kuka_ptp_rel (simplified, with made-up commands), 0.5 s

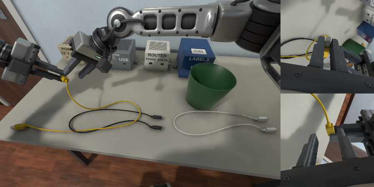R joints 96 17 -96 89 -66 38 -138, 460 135 940, 5 77 -64, -36 61 70, 35. L joints 82 63 -81 97 124 -62 -132, 479 189 920, 12 -72 -69, 35 -61 71, 12. Torso joints 315. Base. Head -9 47. Camera 118 -13 1187, 67 -11 -74, -16 -99 0

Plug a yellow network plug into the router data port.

R: PTP_REL {A1 -2.23, A2 -6.03, A3 -1.04, A4 -5.08, A5 -1.84, A6 -2.01, A7 0.68}
R: GRIP(29.0)
L: PTP_REL {A1 0.03, A2 -0.01, A3 -0.01, A4 0.05, A5 -0.04, A6 0.02, A7 0.07}
L: GRIP(0.0)
